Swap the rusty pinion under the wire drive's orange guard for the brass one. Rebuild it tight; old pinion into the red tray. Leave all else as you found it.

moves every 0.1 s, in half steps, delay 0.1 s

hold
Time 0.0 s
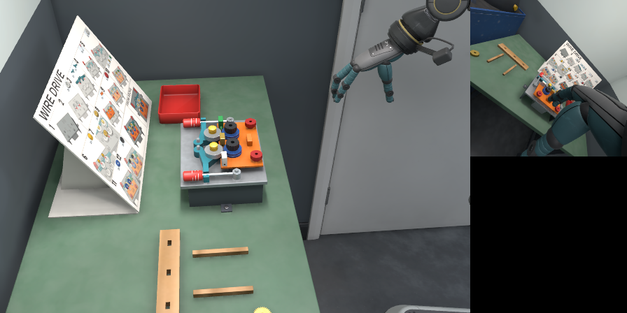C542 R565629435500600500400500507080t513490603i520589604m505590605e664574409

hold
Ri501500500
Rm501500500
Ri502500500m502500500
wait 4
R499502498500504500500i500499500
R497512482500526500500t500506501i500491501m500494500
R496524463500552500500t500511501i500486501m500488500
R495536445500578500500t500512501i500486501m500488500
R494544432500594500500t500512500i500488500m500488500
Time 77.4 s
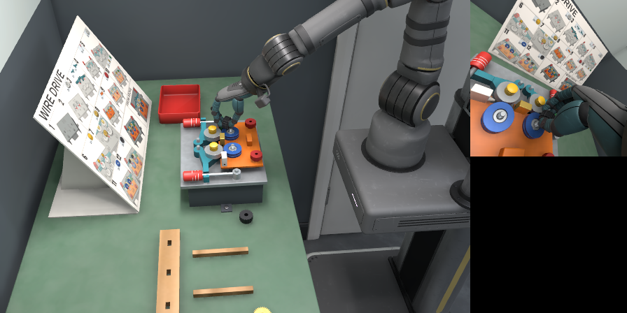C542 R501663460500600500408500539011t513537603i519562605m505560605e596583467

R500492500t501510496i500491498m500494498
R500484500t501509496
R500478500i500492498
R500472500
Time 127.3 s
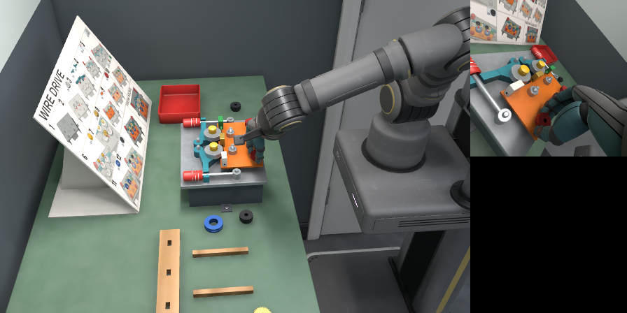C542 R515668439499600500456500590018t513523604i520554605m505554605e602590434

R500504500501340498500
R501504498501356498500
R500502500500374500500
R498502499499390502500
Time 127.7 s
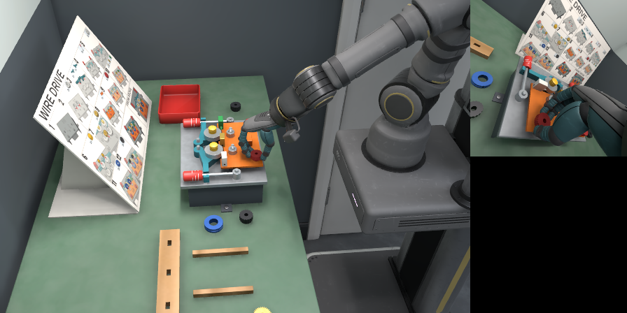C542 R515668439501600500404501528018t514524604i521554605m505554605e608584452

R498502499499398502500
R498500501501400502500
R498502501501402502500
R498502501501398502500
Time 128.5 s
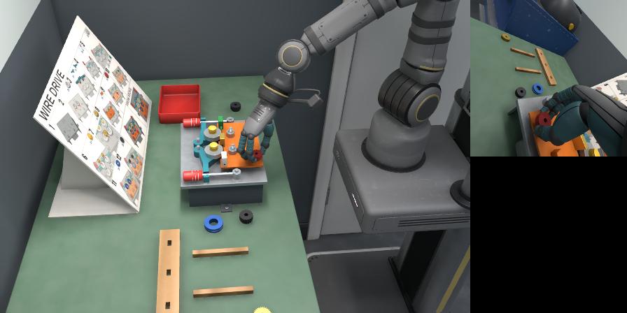C542 R515668439502600502435502424017t513524604i521554605m505554605e595582467

R498498499495336503500
R498498499496334501500
R498500499496334499500
R500500500499334498500
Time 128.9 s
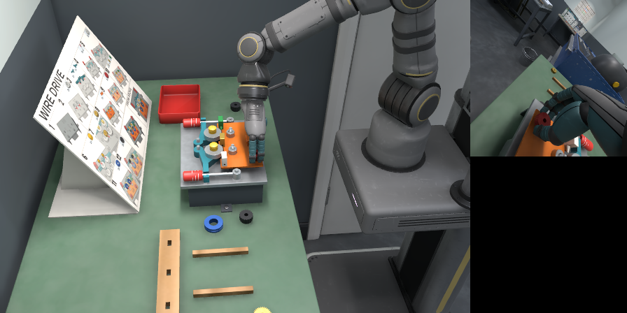C542 R515668439499600501515501401018t515523604i521554605m505553605e576587456

R499500502499334496500
R499500502501338496500
R499500502501378496500t498521493m500492497
R499498502501426498500
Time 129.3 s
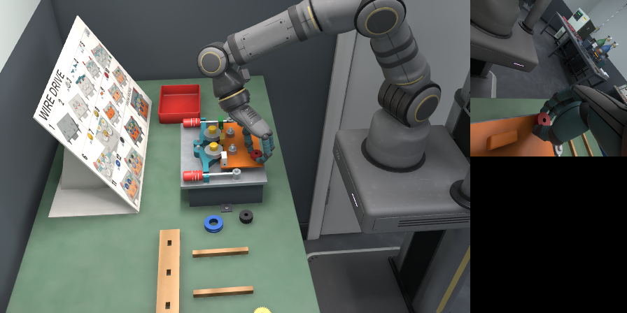C542 R515668439499600500585501448017t515523604i521554605m505553605e564594449

hold
hold
hold
hold
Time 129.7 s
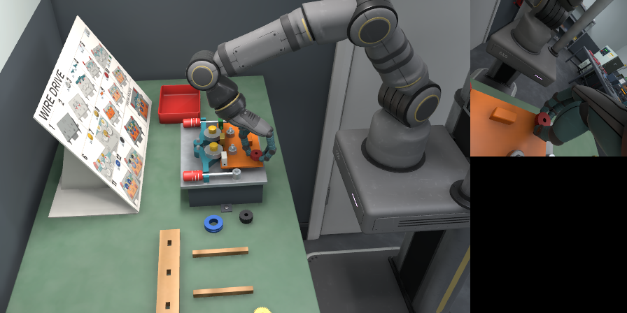C542 R515668439500600500595500467018t514524604i521554605m505554605e563595448

Rt499517495i498493498m500493497
R499500502501508498500t500506498i499497499m500497499
R499500502501548498500t500499500i500501500m500501500
R499502502500596500500t500499500m500501500
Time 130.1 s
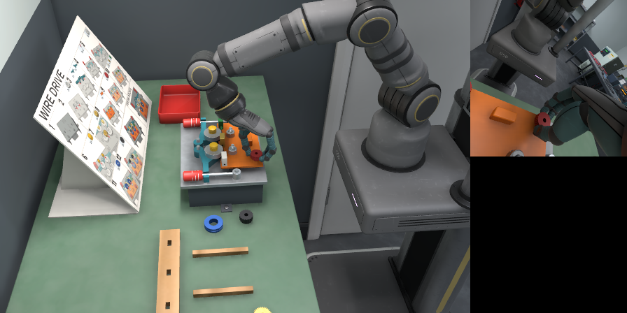C542 R515668439500600500593500462020t514522604i521555605m506555605e563595449

R499502502500634500500t500499500i500502500m500502500e550464530
R499500502500654500500t500498500i500502500m500502500
R499498502500662500500t501497500i500504500m500504500
R499496502498666499500t501496500
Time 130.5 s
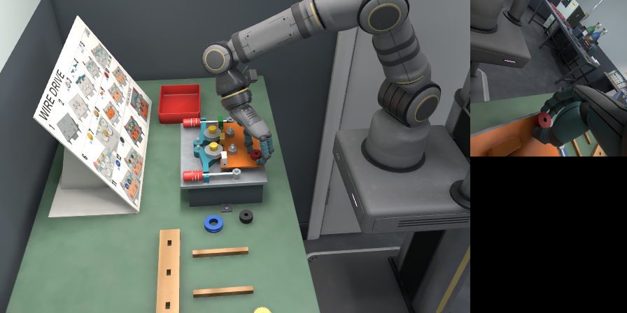C542 R515668439499600501543501410025t513520604i521558605m506557605e572589454

R499498502498666499500t500498500i500501500
R501498502498664499500m500502500
R501500502498660499500t499500500i500501500
R501498502498656501500
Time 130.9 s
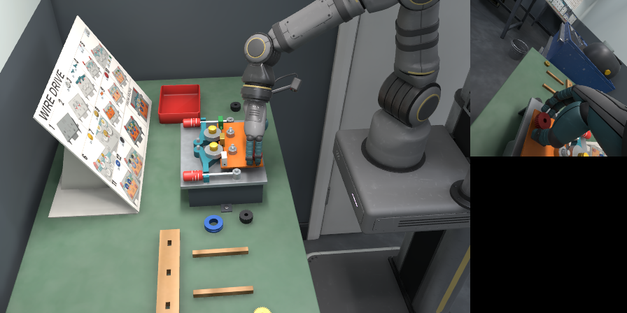C542 R515668439501600502457502410029t514518604i521559605m506560605e591583464

R499498502497640503500i499502501e597498525
R496494501498622506500
R494494498498608506500
R496496499499600504500
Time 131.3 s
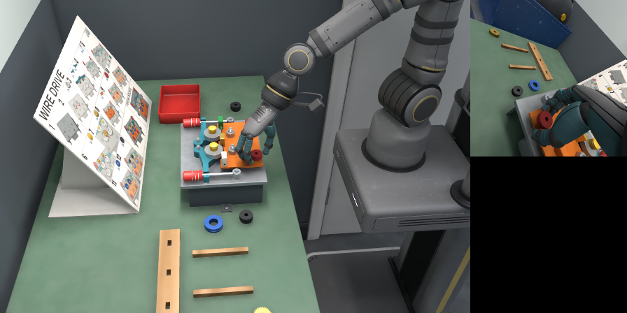C542 R516668439501600501409501459030t513518604i520561606m506561605e604583466

R497496497499600504500
R496500499499602502500
R496500499502608501500e514518398
R498502501502624501500
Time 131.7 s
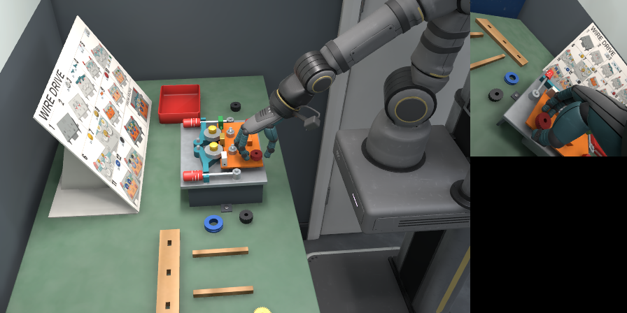C542 R515668439501600500401501511030t513518604i520561606m506561605e609584454

R498502501502640501500e475528387
R498502501501654502500
R498502501501660502500
R500504500502664501500
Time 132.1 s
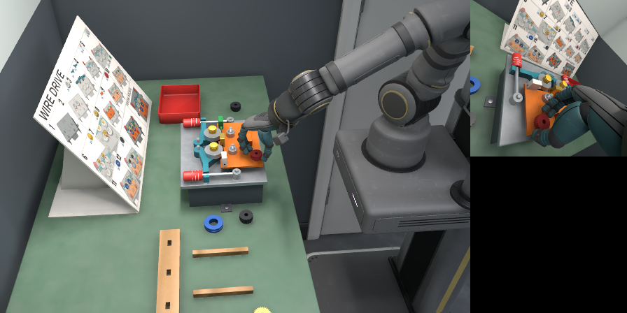C542 R515667439500600500436500577030t513518604i520561606m506561605e604589436

R502508501500664500500
R502510499499664498500
R502508499499664498500e377582428
R500506500497664497500e371570464
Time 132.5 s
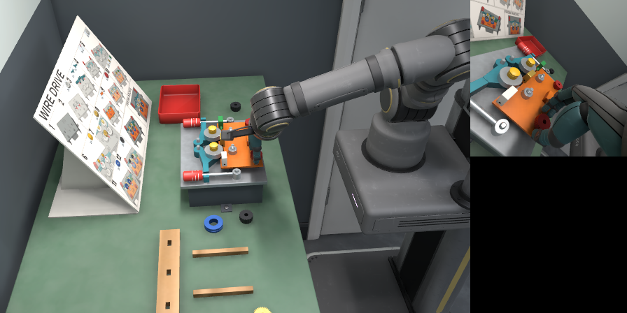C542 R515668439499600500519500598030t513518604i520561606m506561605e589601419

R500504500499654498500
R499500502499610498500
R499498502499564498500
hold
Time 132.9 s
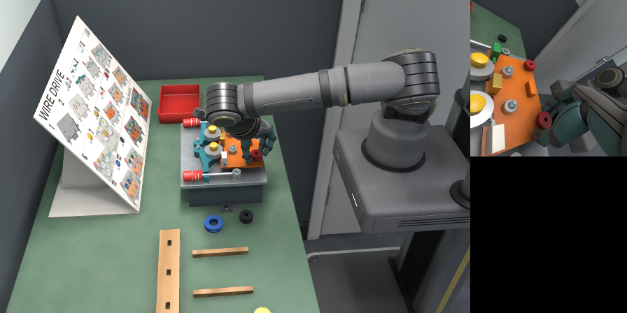C542 R515668439500600501576500565030t513518604i520561606m506561605e574609417

hold
hold
hold
Rt500504500i500495500m500496500
Rt500505500i500493500m500495500
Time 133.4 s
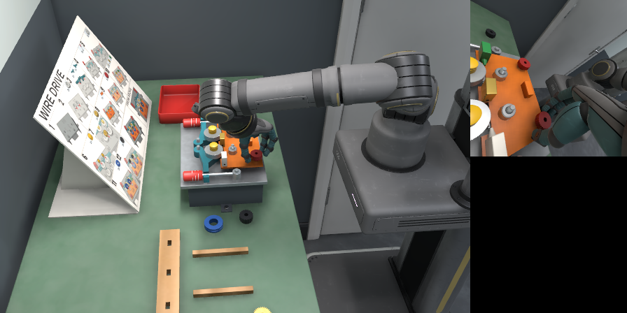C542 R515668439500600500578500562030t513518604i520561606m506561605e573609417

Rm500495500
Rt499504500i500493500m500494500
Rt499504500i500499499m500494500
R498500501500492500500t500504499i500495499m500498499
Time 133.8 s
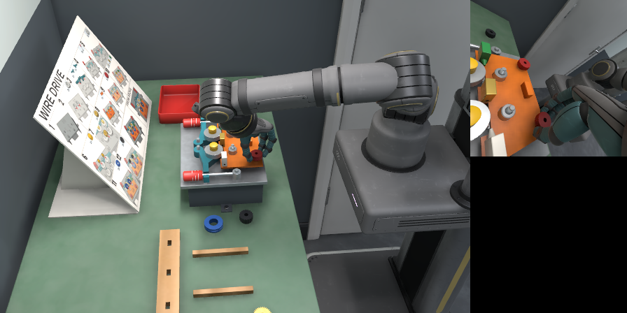C542 R515668439500600500578500562021t513522605i520555606m506555606e573609417

R498500501500450500500t501512496i499492497m499495497e533480501
R498500501500404500500t502518494i498489497m499492496
R499498502500364500500t501515496i498491497m500493497e599440517
R499498502500346500500t501516495i498490497m500492497
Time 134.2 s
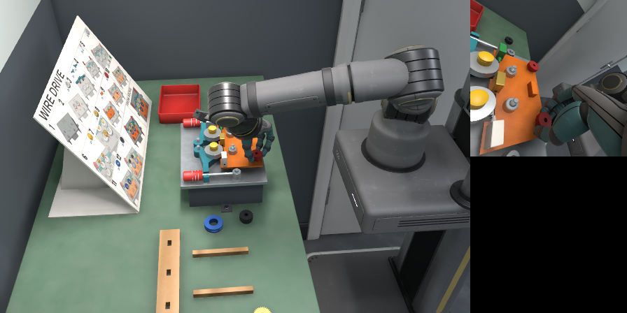C542 R515668439500600500550500586018t513524604i520555606m505555605e581605417

R499498502500338500500t502518494i499489496m500491496e617418566
R498496501502334501500t502519493
R498496501502336501500
R498498499502338501500t502520493i498490497
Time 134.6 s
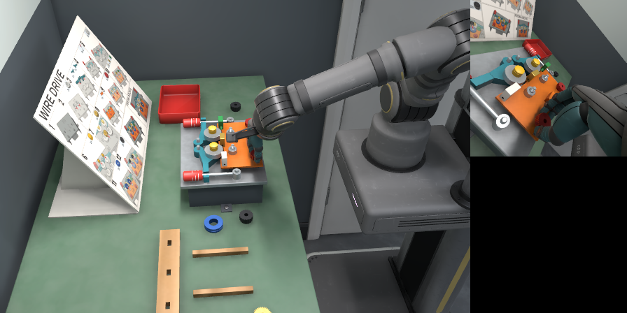C542 R515667439499600500467500594018t513523604i521553605m505554605e599592429

R500502500501340498500
R500504500501342498500
R500504500501356498500
R500502500500372500500
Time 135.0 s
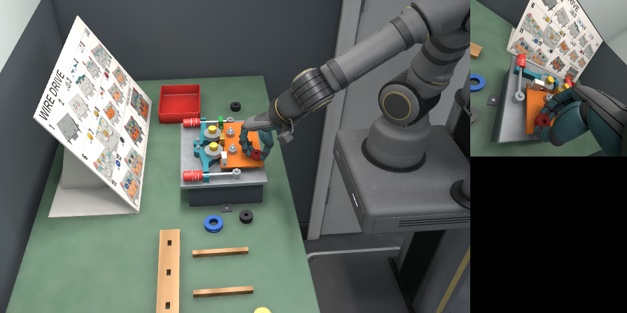C542 R515668439501600500407501538018t513523604i520553605m505554605e608585449

R500502500499386502500
R499502502499394502500
R499502502501398502500
R499502502501400502500
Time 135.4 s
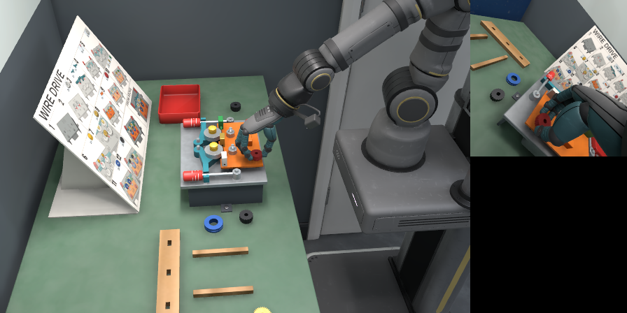C542 R515668439501600500402501480018t513524604i520553605m505554605e607583463

R499502504502394501500
R499502502500382500500
R498500501498368499500
R498500501498354501500
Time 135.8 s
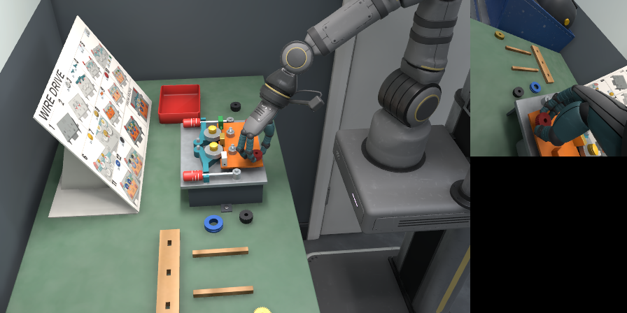C542 R516668439502600501430502429017t513524604i520554605m505555605e599582468

R496498501495344503500
R496498501495338503500
R498498501496334501500
R498500499496334499500
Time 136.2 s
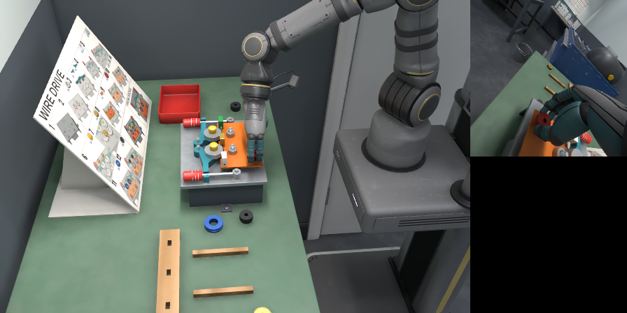C542 R515668439499600501506501400017t515524604i520554605m505554604e580585458

R500500500499332498500
R499500502499334498500
R499500502499342496500
R498498501501384496500
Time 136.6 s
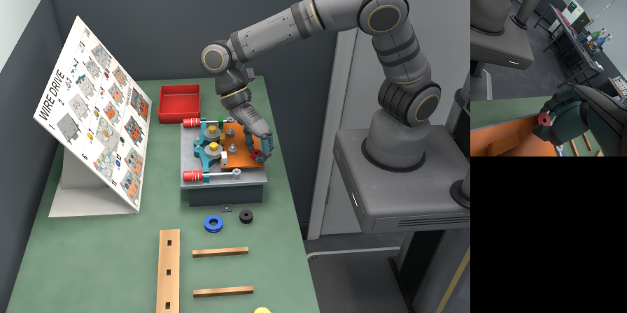C542 R515668439499600500581501441017t515524604i520554605m505554604e566593450

R498498501501430496500t499519494m500493498
hold
hold
hold
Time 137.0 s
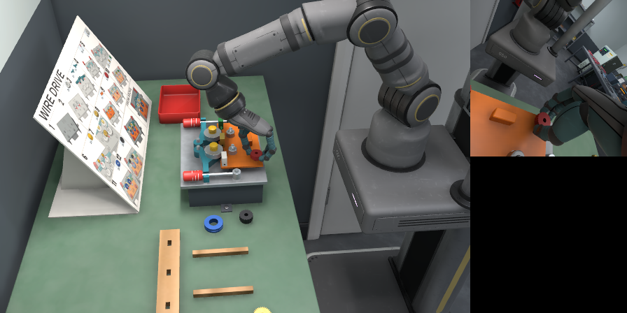C542 R515667439500600500594500467018t515524604i520554605m505554605e563595448

hold
Rt499514496i498491498m500494498
R500500500500508500500t499505499i499497499m500498499
R500500500500548500500t500499500i500501500m500501500
R499502502500596500500t500499500i500501500e530476521
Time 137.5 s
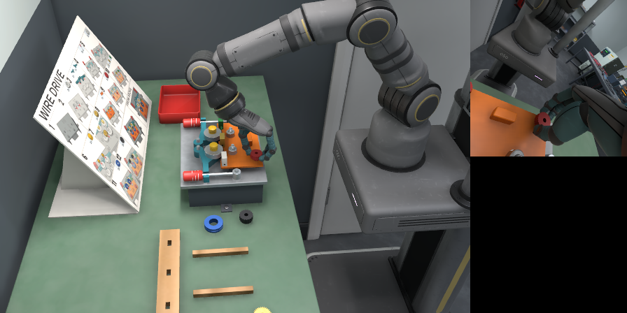C542 R515668439500600500594500466019t514523604i520555606m505554605e563595449

R499502502500636500500t500499500i500502500m500502500
R499500502500654500500t500498500i500502500m500503500
R499498502500662500500t500496500i500506500m500505500
R499496502498664499500i500504500
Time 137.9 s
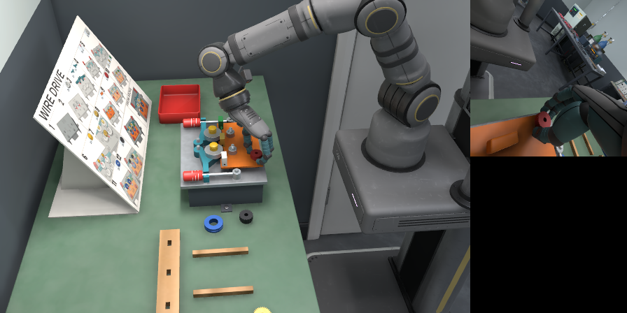C542 R515668439499600501552501415024t514520605i520557606m505557605e572589454

R501496502498666499500t499498500
R501498504498664499500
R501500502498660499500
R501498502498656501500
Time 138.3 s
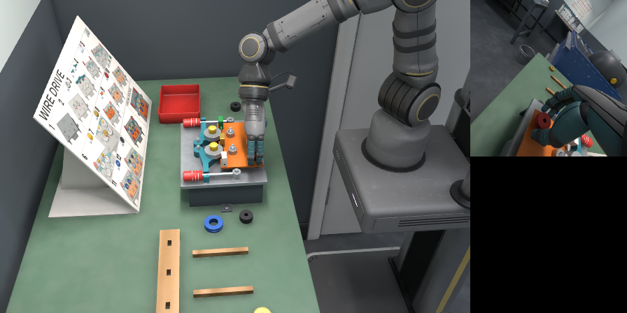C542 R515668439500600501467502406030t513518604i520561606m505560605e591583465

R500496500497640503500e597500525
R496494499498622506500
R494494498498608506500
R494496498501602504500
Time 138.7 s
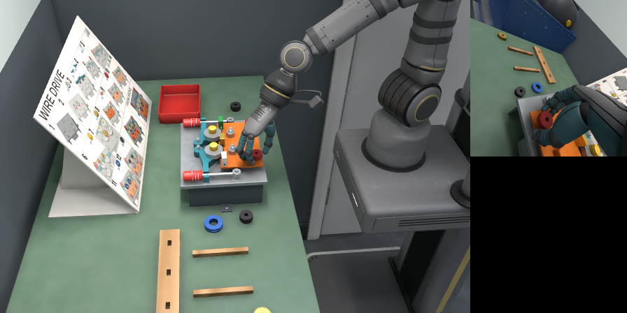C542 R516668439502600501412502453030t513518604i520561606m505560605e604583466

R496496499499600504500
R496500499499602502500
R498500499499608502500e513516400
R498502501500626500500
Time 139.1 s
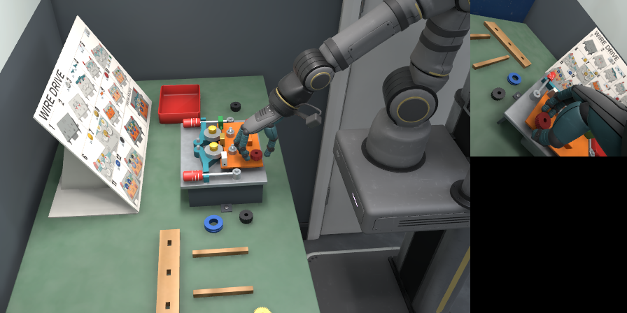C542 R515667439501600500400501504030t513518604i520561606m505560605e609584454

R498502501502644501500e470526390
R498502501501658502500
R498502501501664502500e432552371
R500504500502666501500
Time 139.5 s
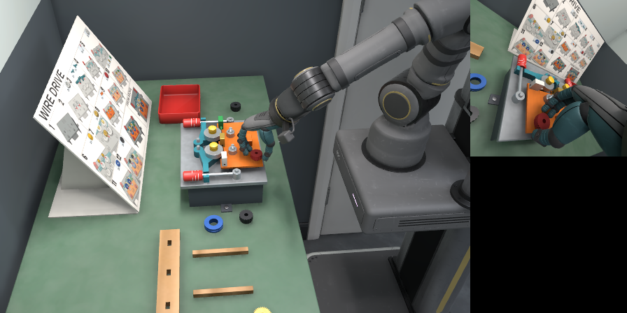C542 R515667439500600500430500571030t513518604i520561606m505560605e604589436

R502508501501664498500
R502510499499664498500
R501508498499664498500e375580434
R500506500499664498500e369568470
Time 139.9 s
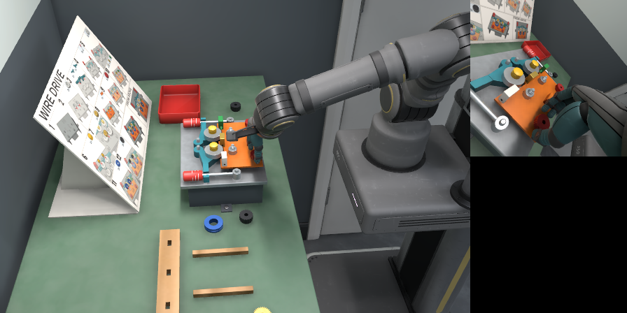C542 R515667439499600500510500599030t513518604i520561606m505561605e589601419

R500504500499650498500
R499500502499606498500
hold
hold
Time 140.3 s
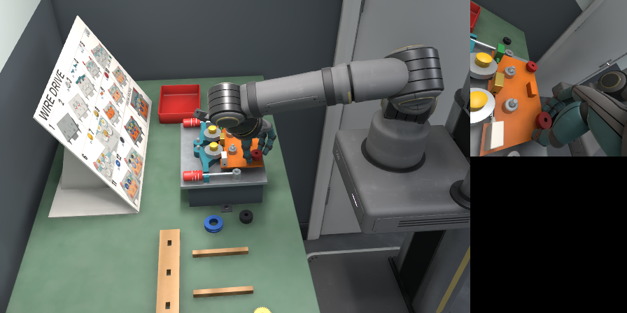C542 R515668439500600501574500567030t513518604i520561606m505561605e574608418

R499498502498508499500
hold
hold
Rt500505500i500494499m501497500
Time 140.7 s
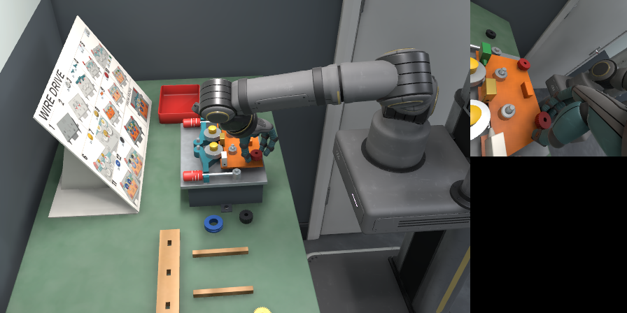C542 R515668439500600500578500562030t513518604i520561606m505561605e573608418

Rt500506500i500493499m501496500
Rm500496500
Rt500505500i500498500m500495500
Rt500499500i499501500m500495500
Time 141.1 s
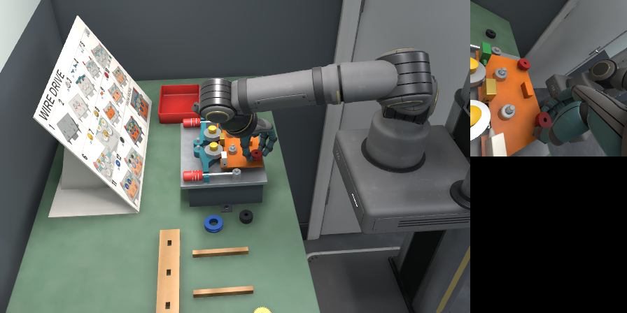C542 R515668439500600500578500562021t513522605i521556605m505557605e573608418

R499500502500492500500t499500500i499500500m500500501
R499500502500452500500t500508498i499496499m500497499
R498500501500404500500t501516495i499492498m499495497e567462504
R499498502500366500500t501511497i500495499m500496498
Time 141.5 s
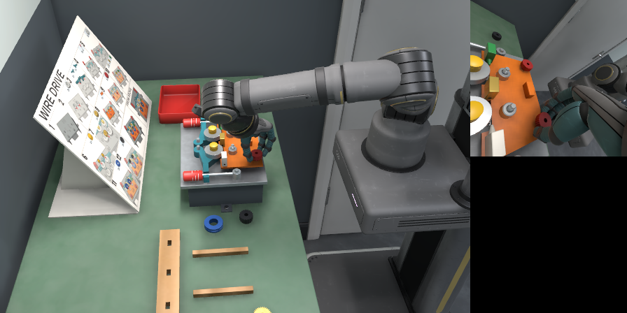C542 R515668439500600500565500576020t513523604i520555605m505556605e577607417

R499498502500346500500t501511497i499495499m500495498
R499496502500338500500t501512497i499494499m500494498e614418567
R499496502502336501500t501515495i499493498m500493497
R498496501502334501500t501517495i499492498m500492497
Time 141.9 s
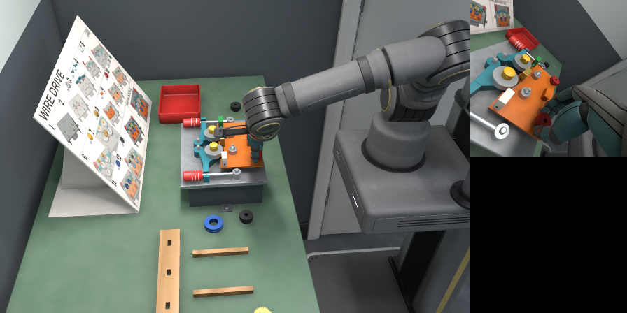C542 R515667439500600500488500599019t514523605i520554605m505555605e594595425

R500500500502334501500t501520493i499492497e585434627
R500504500501336498500t500521493
R502504501501342498500
R501504502501356498500
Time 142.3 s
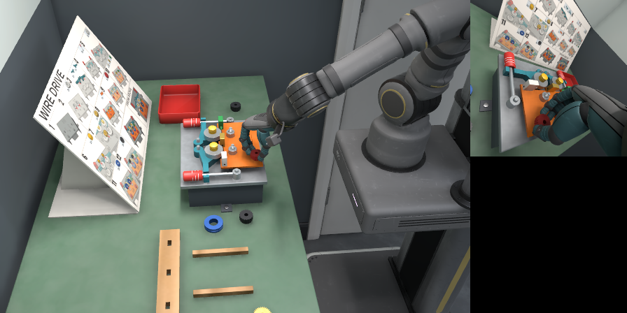C542 R515667439500600500416500554017t515524604i520553604m505554605e607586445

R501502502500374500500t499520493m500492497
R499502504499388502500
R499502504499396502500
R496502505499400502500
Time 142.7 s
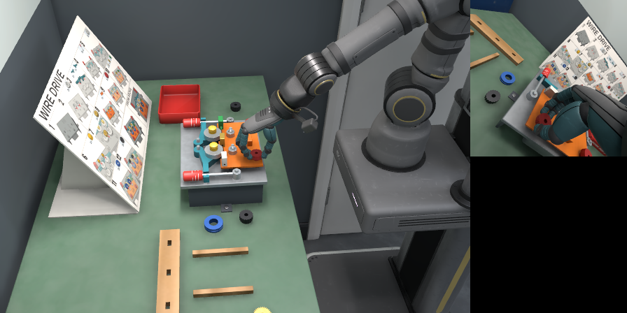C542 R516667438501600500400501491017t515525604i520554605m506556605e608583459

R496502505499400502500
R496502505498396499500
R497502503498386499500
R495500503496374499500t498518494m499490496
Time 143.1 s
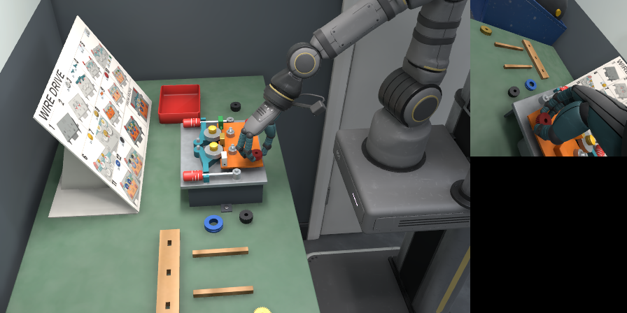C542 R516668439501600502420502440017t515525604i520554605m506556605e602582469

R493498502496358501500
R493496502493348502500
R493496502493340502500
R494496500494336500500
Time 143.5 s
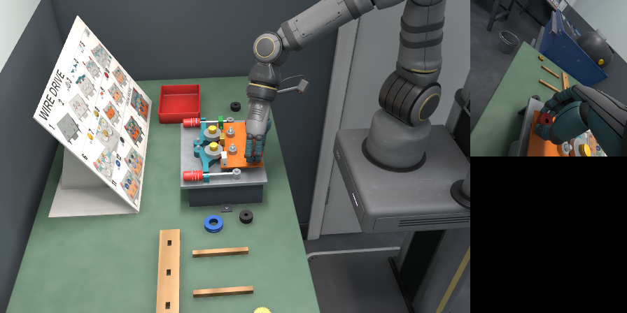C542 R516668439500600502485502401017t514525604i520554604m505556605e585584461

R494496500494334498500
R494496498497334497500
R494496498497336497500
R494496498497344497500
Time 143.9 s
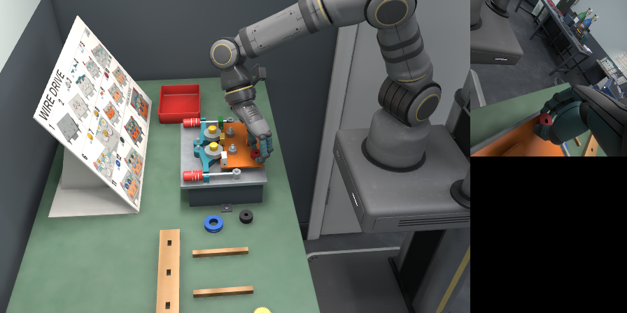C542 R516668439499600501567502426017t514525604i520554604m505556605e568591452

R495496496497386497500
R497496497497432497500t497518493
R497496495499470498500
hold
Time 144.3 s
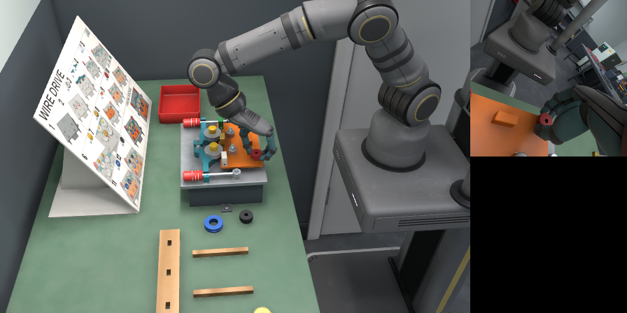C542 R515668440500600500594500466017t514525604i520554604m505556605e563595449

hold
R499496496
R500500500500500500500
hold
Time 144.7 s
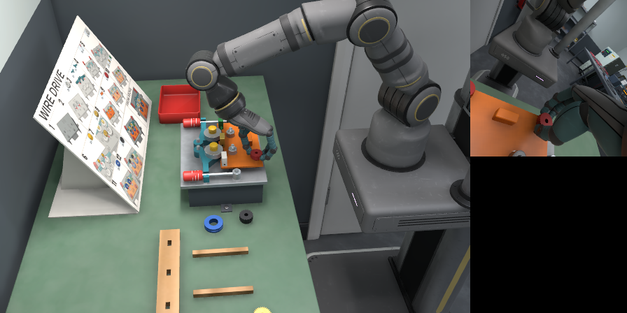C542 R515668440500600501595500468017t514525604i520554604m505556605e563595448

hold
hold
R499496496498502499500t498516495i499495499m500492497
R497496495498510499500t499507499i500498500m500496499
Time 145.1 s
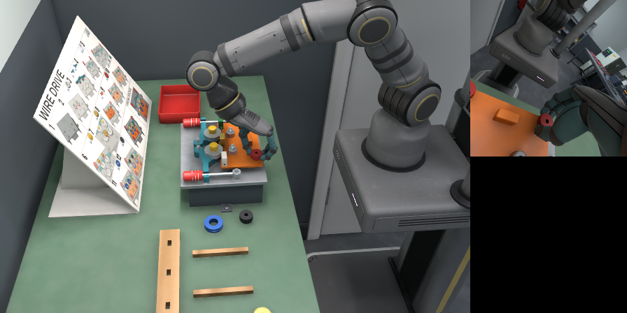C542 R515668440500600501595500469017t513525604i520553604m505556605e563595448

R498496493498550499500t501500500i500501500m500501500
R497500495498598501500t500499500i500501500
R497498495498636501500t500499500i500502500m500502500
R498496499498656501500t500499500i500502500m500502500
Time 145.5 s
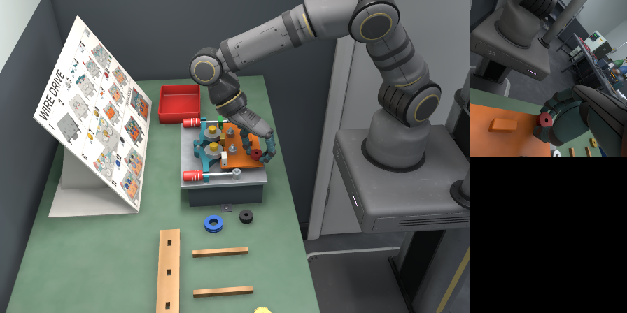C542 R515668439499600501577501436022t513522604i520556605m505557605e566592451

R499494502498662499500t500498500i500502500m500503500
R499496502496664499500t500499499m500502500
R499496502496664499500t500499499m500501500
R499498502498664501500
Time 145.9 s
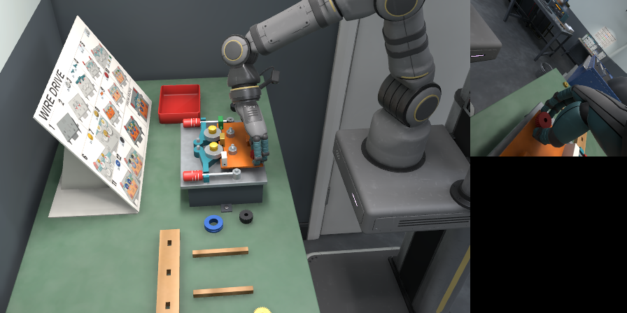C542 R515668439500600501501501400026t513520604i520557605m505560605e581585459

R499498502498658501500
R499498502498652501500t500499501i500501500
R500496500499638502500i500502500m500501500
R496494499499622504500t500499501
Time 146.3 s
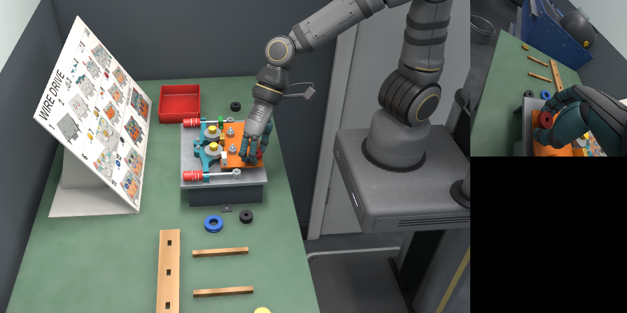C542 R516669439502600501427503432027t513519604i520558605m505560605e599582468

R494492498498608506500t500499500i500502500
R494492498498600506500
R496494499499600504500
R496498499499600504500e527510410
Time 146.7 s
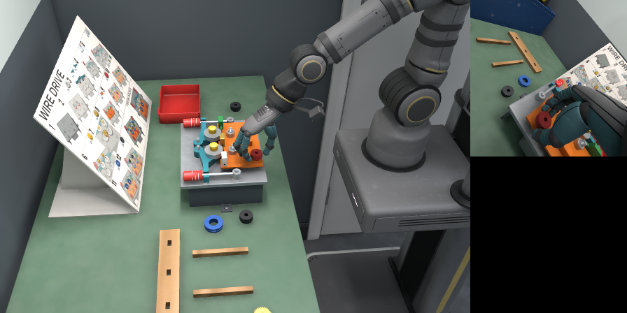C542 R516668439501600500402501481029t513518604i520560605m505560605e607583462

R496500499499606502500
R498502499502624501500
R498504501502640501500e465516409
R496500501501648502500e445520408
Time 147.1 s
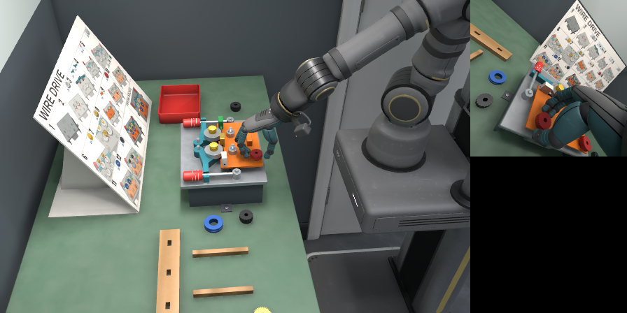C542 R516668439502600500409502541029t513518604i520560605m505560605e607585448

R496498501501650504500
R500500500501652502500
R502504501500656500500m501500500
R502508499501660498500
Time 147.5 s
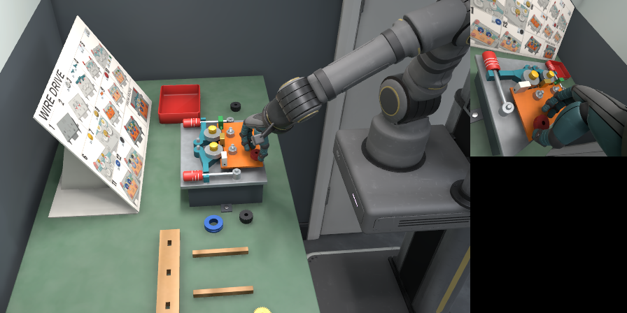C542 R515666439499600500468499595029t513518604i520560605m505560605e598591431

R502510499499662498500e388586409
R501510498499662498500e378576445
R500506500497658497500e378564476
R498502501499624498500
